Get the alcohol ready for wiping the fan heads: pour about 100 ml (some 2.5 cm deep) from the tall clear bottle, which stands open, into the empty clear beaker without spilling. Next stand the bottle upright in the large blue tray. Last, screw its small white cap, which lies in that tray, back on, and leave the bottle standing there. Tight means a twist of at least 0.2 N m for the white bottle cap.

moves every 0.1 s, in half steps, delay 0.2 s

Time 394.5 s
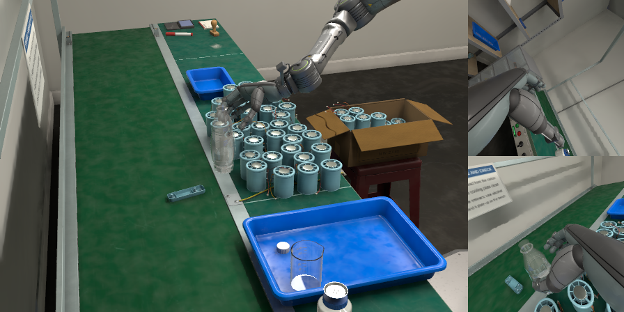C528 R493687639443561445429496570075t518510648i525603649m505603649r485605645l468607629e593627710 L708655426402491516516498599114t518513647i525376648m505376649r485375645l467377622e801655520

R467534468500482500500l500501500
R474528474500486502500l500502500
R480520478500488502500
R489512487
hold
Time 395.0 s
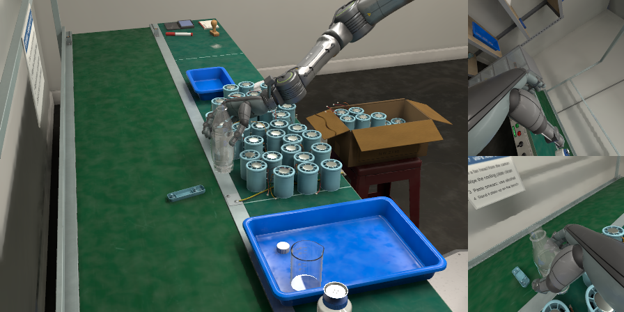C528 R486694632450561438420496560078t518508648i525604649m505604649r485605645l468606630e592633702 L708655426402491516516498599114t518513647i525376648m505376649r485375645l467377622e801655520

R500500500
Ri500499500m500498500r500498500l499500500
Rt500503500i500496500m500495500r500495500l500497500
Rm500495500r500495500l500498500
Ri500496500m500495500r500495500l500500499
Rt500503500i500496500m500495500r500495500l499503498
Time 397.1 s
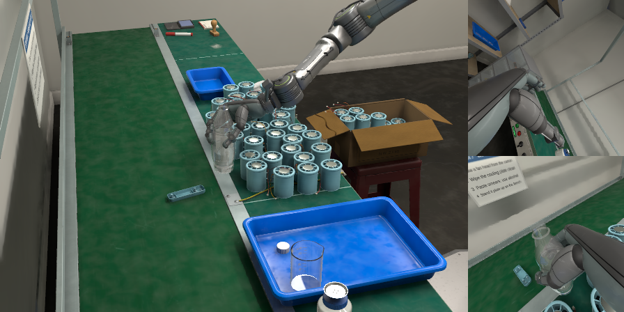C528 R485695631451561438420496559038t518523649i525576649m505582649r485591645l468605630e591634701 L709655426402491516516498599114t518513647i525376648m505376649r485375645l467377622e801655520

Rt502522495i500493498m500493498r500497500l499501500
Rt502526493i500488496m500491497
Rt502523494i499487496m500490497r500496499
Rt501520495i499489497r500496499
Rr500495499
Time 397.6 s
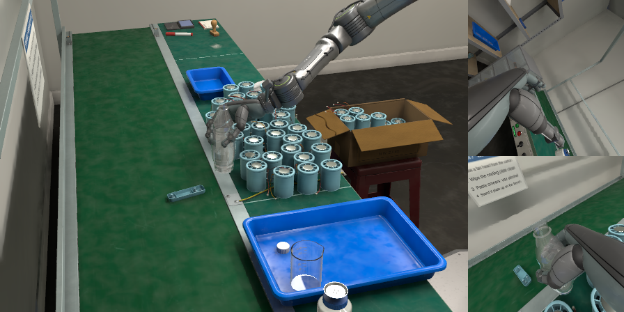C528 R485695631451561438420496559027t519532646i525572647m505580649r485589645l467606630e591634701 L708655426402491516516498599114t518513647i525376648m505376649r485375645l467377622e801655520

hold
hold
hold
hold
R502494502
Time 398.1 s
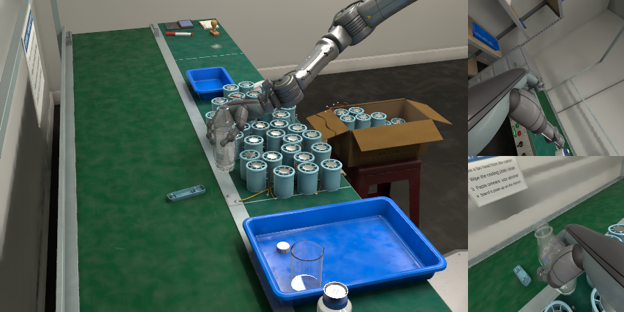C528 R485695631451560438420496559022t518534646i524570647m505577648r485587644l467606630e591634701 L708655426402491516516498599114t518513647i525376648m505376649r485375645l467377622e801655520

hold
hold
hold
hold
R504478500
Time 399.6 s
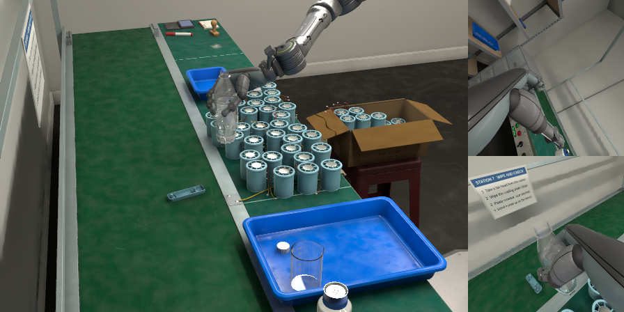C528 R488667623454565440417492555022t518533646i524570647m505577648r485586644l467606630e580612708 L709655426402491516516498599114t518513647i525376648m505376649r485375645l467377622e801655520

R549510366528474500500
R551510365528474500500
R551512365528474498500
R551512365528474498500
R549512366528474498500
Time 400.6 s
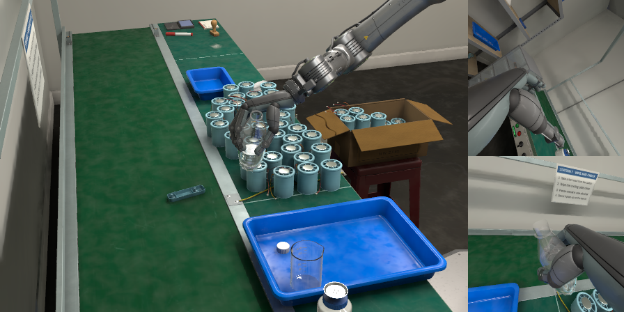C528 R508673568473587459404478516022t518534646i525571648m505577648r485586644l467606630e584650661 L709655426402491516516498599114t518513647i525376648m505376649r485375645l467377622e801655520

R551512365520484500500
R552514367516486499500
R552514369516488499500
R550522376520490502500
R545528386527490506500
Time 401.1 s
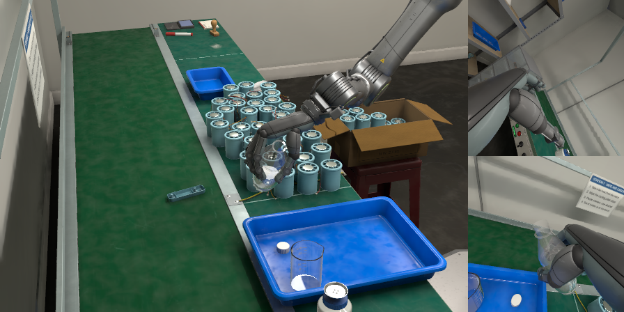C528 R519676540478593470403477500022t518534646i525571648m505577648r485586644l467606630e593658629 L709655426402491516516498599114t518513647i525376648m505376649r485375645l467377622e801655520

R532538423535494509500
R517542463539496511500
R506544498541498513500
R497542514539500513500
R495536518537500513500
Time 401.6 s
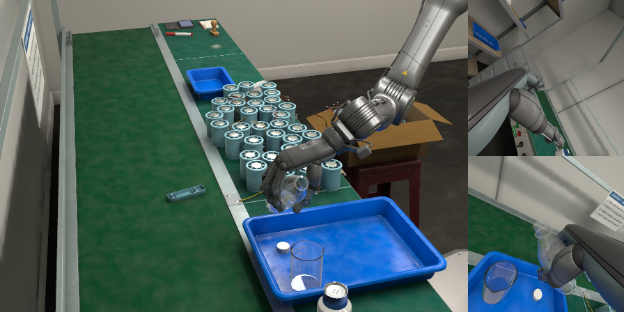C528 R526685523474596493404473489022t518534646i525571648m505577648r485586644l467606630e603659607 L709655426402491516516498599114t518513647i525376648m505376649r485375645l467377622e801655520

R495534518533500511500
R497530516529500510500
R497526516525500508500
R497520512521500508500t500515497m500495498r501495498
R497514510517500507500
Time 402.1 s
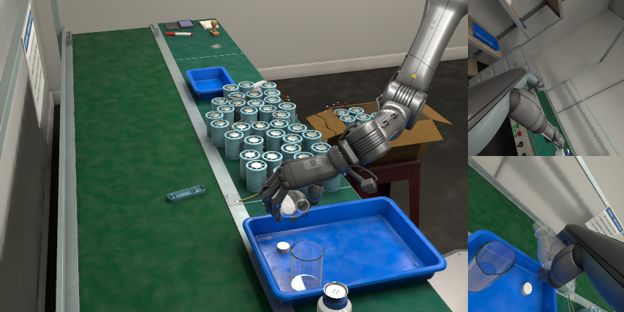C528 R524692528466593515407469482022t518534646i525571648m505577648r485586644l467606630e607659602 L709655426402491516516498599114t518513647i525376648m505376649r485375645l467377622e801655520

R498508506
hold
hold
hold
hold
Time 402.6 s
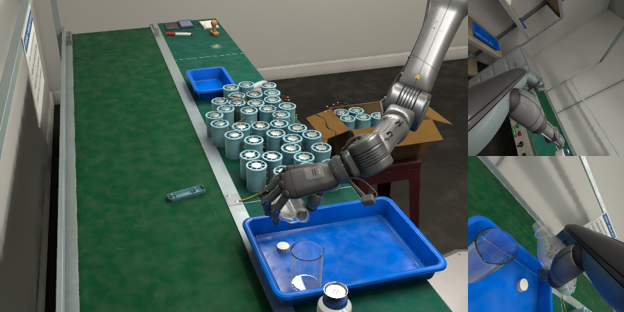C528 R524695529464591522408468480023t518533647i525570648m505577648r485586644l467606630e608658600 L709655426402491516516498599114t518513647i525376648m505376649r485375645l467377622e801655520

R500498504502500500500
R500500504
R498506506506500502500
R498512506508500503500
R497520508512500505500
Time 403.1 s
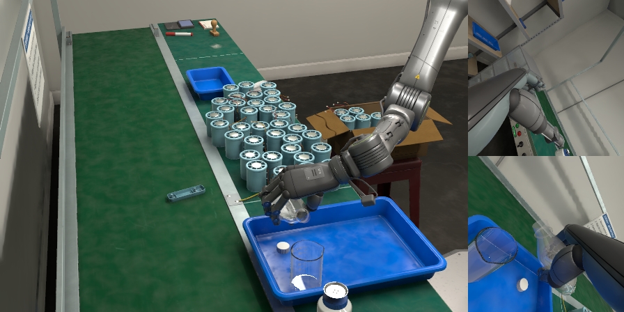C528 R524695529464590522408468480023t518533647i525570648m505577648r485586644l467606630e608658600 L709655426402491516516498599114t518513647i525376648m505376649r485375645l467377622e801655520

R497524508515500507500
R497526508519500507500
R499522508521500506500
R499516508521500506500
R498508506519500507500
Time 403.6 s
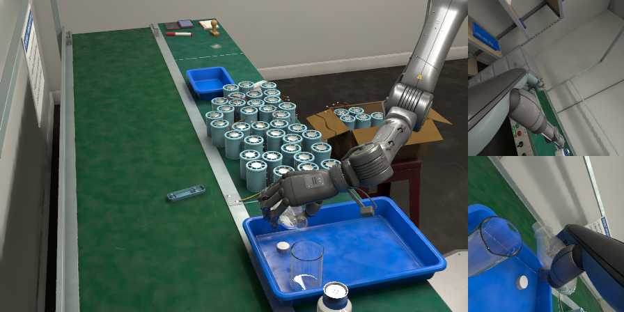C528 R523700531460586531409467476023t518533647i525570648m505577648r485586644l467606630e609658597 L709655426402491516516498599114t518513647i525376648m505376649r485375645l467377622e801655520

R500500506519500507500
R500496504516500505500
R500492504514500505500t502520494i500491497r500499500
R500490504512500505500
R500490502510500503500
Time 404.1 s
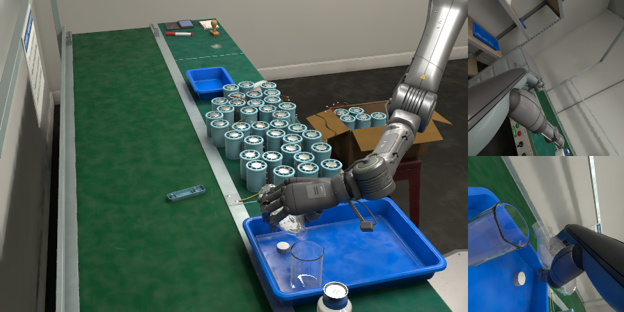C528 R522701532457580542410466472023t518533647i525570648m505577648r485586644l467606630e610656593 L709655426402491516516498599114t518513647i525376648m505376649r485375645l467377622e801655520

R500490502508500503500
R500492502506500502500
R500492504506500502500
R500492504
R500492504504500502500
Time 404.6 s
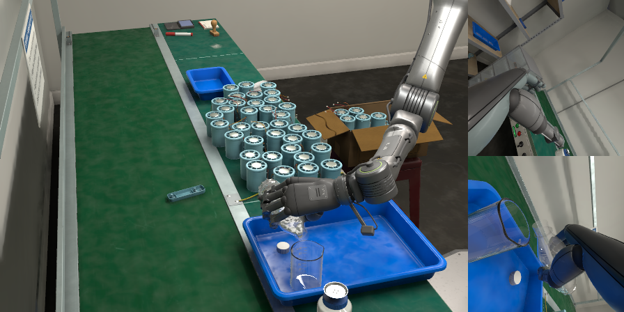C528 R522699532455576547411466470021t518535646i525569647m505577648r485587644l467606630e610656592 L709655426402491516516498599114t518513647i525376648m505376649r485375645l467377622e801655520

hold
R500496502504500502500
R500496502
hold
hold
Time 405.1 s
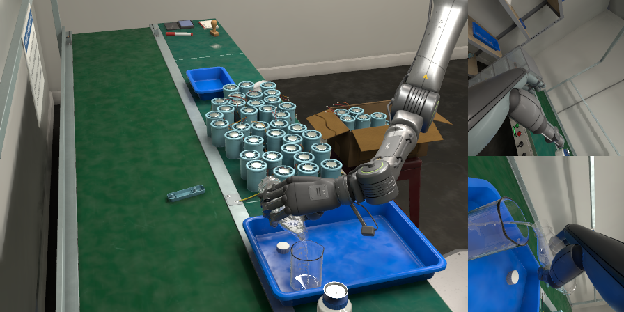C528 R522698532454573550411466468021t518535646i525569647m505577648r485587644l467606630e610655591 L709655426402491516516498599114t518513647i525376648m505376649r485375645l467377622e801655520

R500496504
R500496504502500500500
hold
hold
R500496502
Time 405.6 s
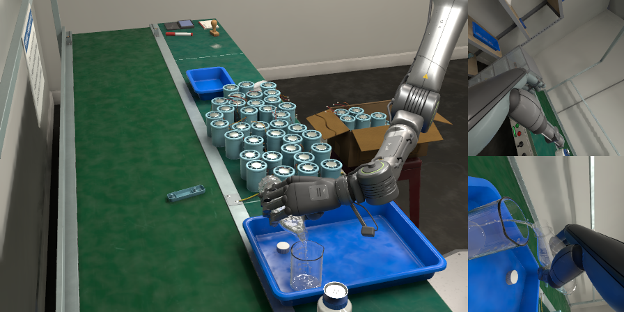C528 R522698533454573550411466468021t518535646i525569647m505577648r485587644l467606630e610655591 L709655426402491516516498599114t518513647i525376648m505376649r485375645l467377622e801655520

hold
R500496502500500502500
hold
R500496502502500502500
R500496502502500500500
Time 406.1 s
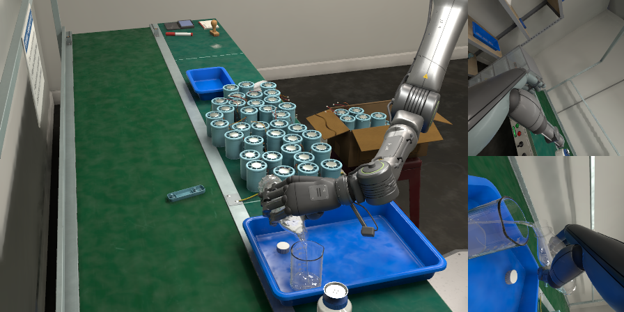C528 R522698533454573551412466468021t518535646i525569647m505577648r485587644l467606630e610655591 L709655426402491516516498599114t518513647i525376648m505376649r485375645l467377622e801655520

hold
hold
hold
hold
hold
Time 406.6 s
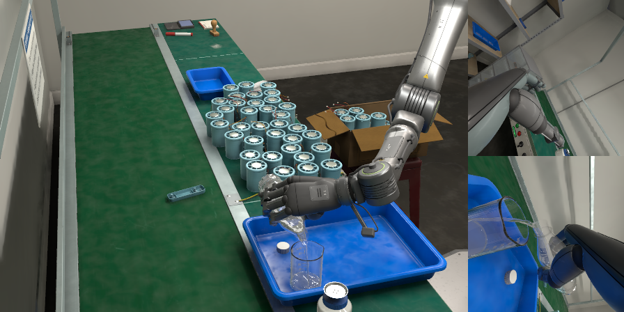C528 R522698533453572552412466468021t518535646i525569647m505577648r485587644l467606630e610655590 L709655426402491516516498599114t518513647i525376648m505376649r485375645l467377622e801655520

hold
R498498504
hold
hold
hold
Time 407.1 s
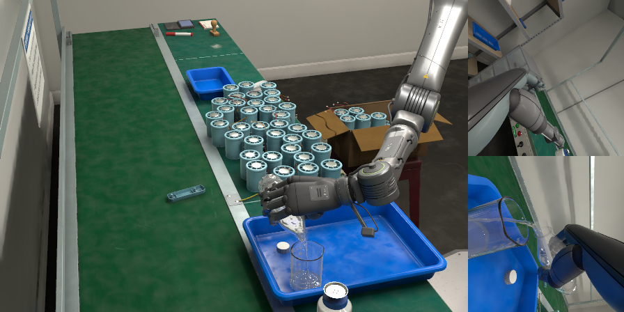C528 R522698533453572552412466468021t518535646i525569647m505577648r485587644l467606630e610655590 L709655426402491516516498599114t518513647i525376648m505376649r485375645l467377622e801655520

hold
hold
hold
hold
hold
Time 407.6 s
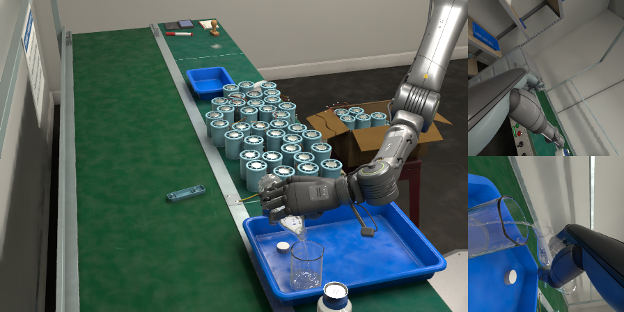C528 R522698533453572552412466468021t518535646i525569647m505577648r485587644l467606630e610655590 L709655426402491516516498599114t518513647i525376648m505376649r485375645l467377622e801655520

hold
hold
hold
R500498502502500500500
hold
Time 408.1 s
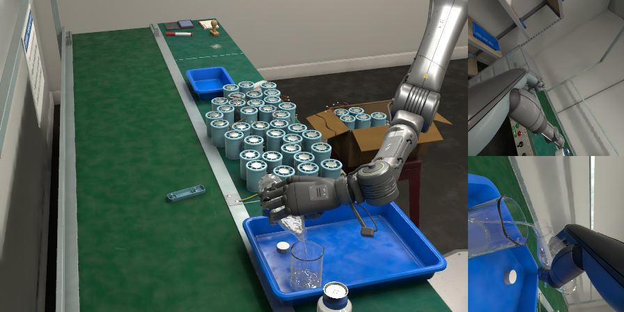C528 R522698533453572552412466468021t518535646i525569647m505577648r485587644l467606630e610655590 L709655426402491516516498599114t518513647i525376648m505376649r485375645l467377622e801655520

hold
R500496502
hold
hold
hold
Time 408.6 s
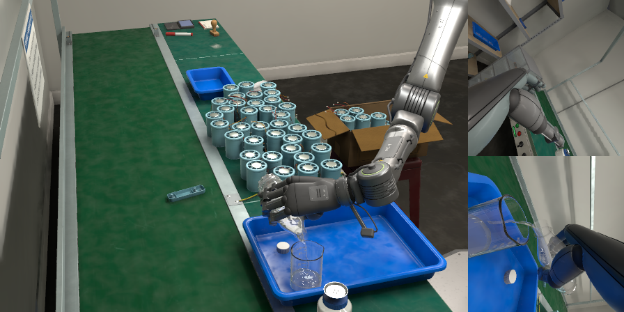C528 R522698533453571552412466467021t518535646i525569647m505577648r485587644l467606630e610655590 L709655426402491516516498599114t518513647i525376648m505376649r485375645l467377622e801655520

R500498502500500502500
hold
R500496502
hold
R500496502502500500500
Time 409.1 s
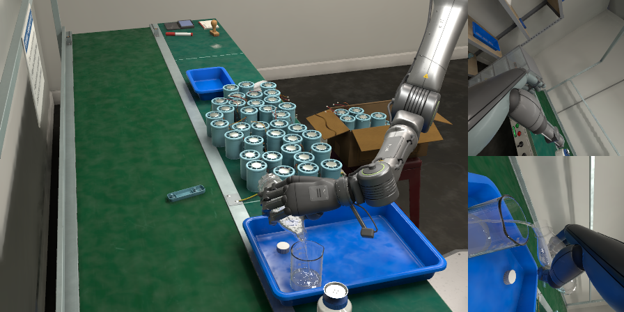C528 R522697533453571552412466467021t518535646i525569647m505577648r485587644l467606630e610655590 L709655426402491516516498599114t518513647i525376648m505376649r485375645l467377622e801655520

hold
hold
hold
hold
hold
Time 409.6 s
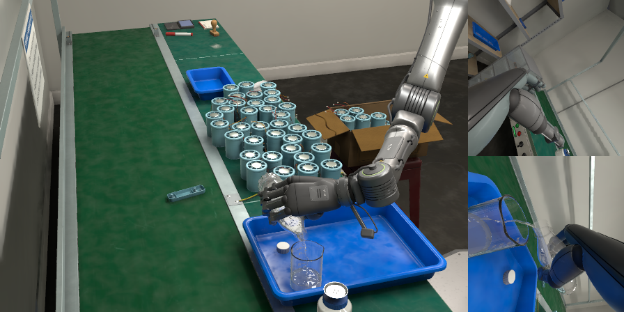C528 R522697533453570553412466467021t518535646i525569647m505577648r485587644l467606630e610654590 L709655426402491516516498599114t518513647i525376648m505376649r485375645l467377622e801655520

hold
R500500502496500498500
R500504502492500497500
R500510504488500495500
R500512504484500495500
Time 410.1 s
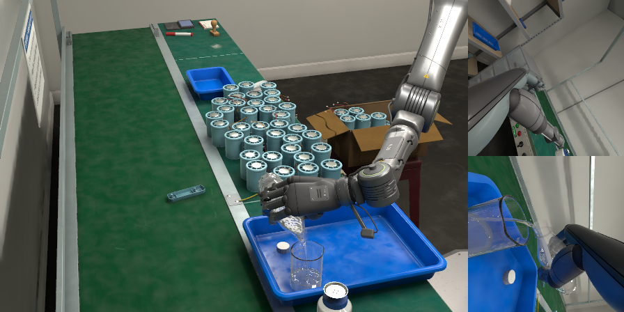C528 R522697532453571552412466467021t518535646i525569647m505577648r485587644l467606630e610655590 L709655426402491516516498599114t518513647i525376648m505376649r485375645l467377622e801655520

R500514504482500495500
R500512502481500493500
R500510500483500493500
R500506500486500495500
hold
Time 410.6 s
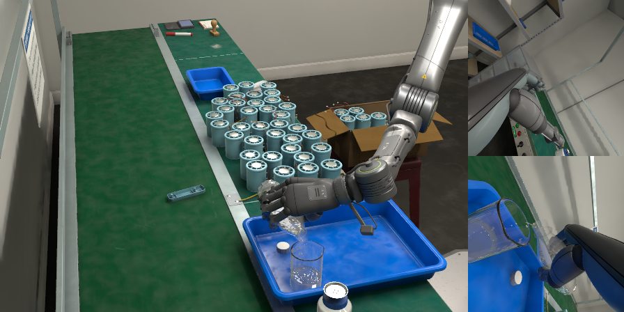C528 R522701532456579544410466471021t518535646i525569647m505577648r485587644l467606630e610656593 L709655426402491516516498599114t518513647i525376648m505376649r485375645l467377622e801655520

hold
hold
hold
hold
hold
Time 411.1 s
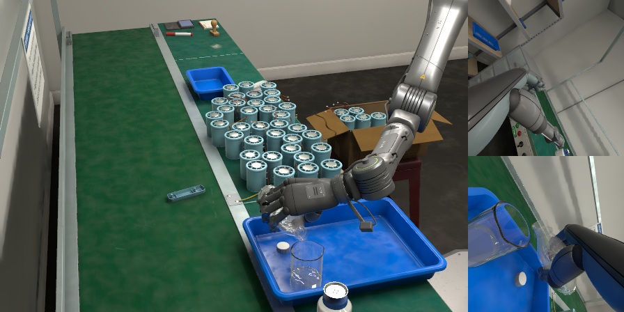C528 R522702532457581540410466473021t518535646i525569647m505577648r485587644l467606630e610657594 L709655426402491516516498599114t518513647i525376648m505376649r485375645l467377622e801655520

hold
hold
hold
hold
hold
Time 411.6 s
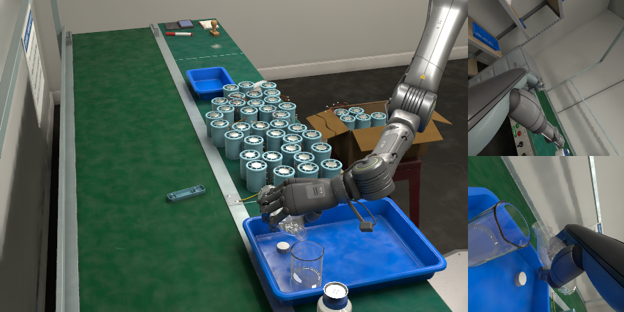C528 R522702532457581540410466473021t518535646i525569647m505577648r485587644l467606630e610657594 L709655426402491516516498599114t518513647i525376648m505376649r485375645l467377622e801655520

hold
hold
hold
hold
hold
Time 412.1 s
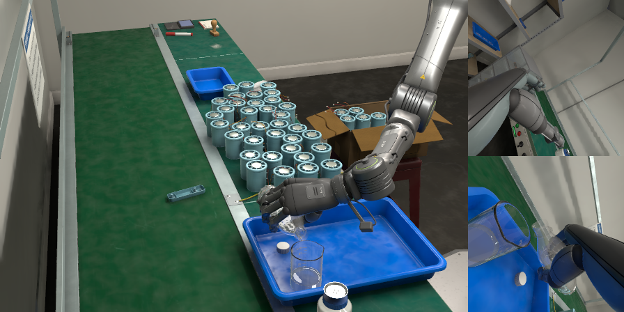C528 R522702532457581540410466473021t518535646i525569647m505577648r485587644l467606630e610657594 L709655426402491516516498599114t518513647i525376648m505376649r485375645l467377622e801655520

hold
hold
hold
hold
hold
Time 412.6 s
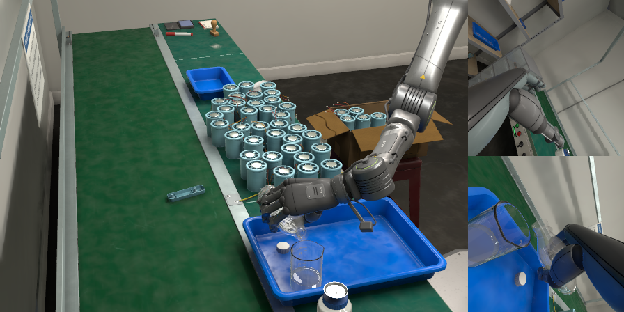C528 R522702532457581540410466473021t518535646i525569647m505577648r485587644l467606630e610657594 L709655426402491516516498599114t518513647i525376648m505376649r485375645l467377622e801655520

hold
hold
hold
hold
R500496502502500500500
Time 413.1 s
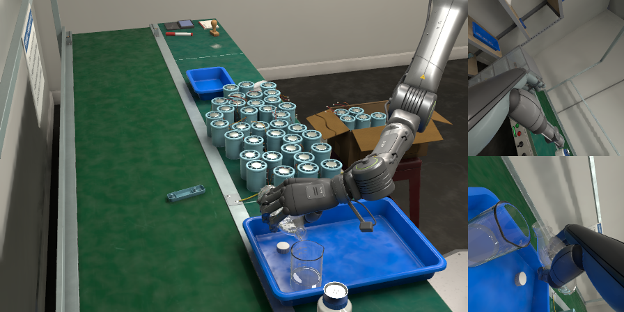C528 R522702532457581540410466473021t518535646i525569647m505577648r485587644l467606630e610657594 L709655426402491516516498599114t518513647i525376648m505376649r485375645l467377622e801655520

R500494504506500502500
R502490504510500503500
R502486504512500505500
R502484502514500505500
R500486502514500505500
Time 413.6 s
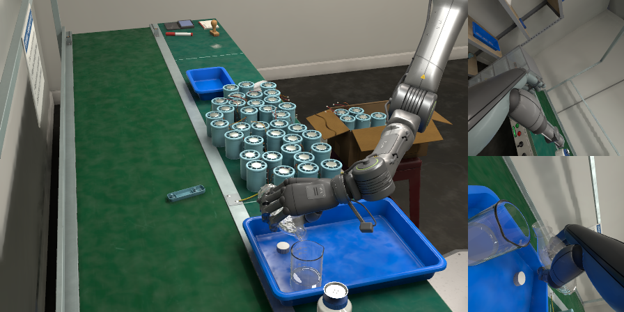C528 R522701532456579543410466472021t518535646i525569647m505577648r485587644l467606630e610656593 L709655426402491516516498599114t518513647i525376648m505376649r485375645l467377622e801655520

R500488502512500503500
R500490502510500503500
R500490504508500503500
R500492504
R500492504504500502500
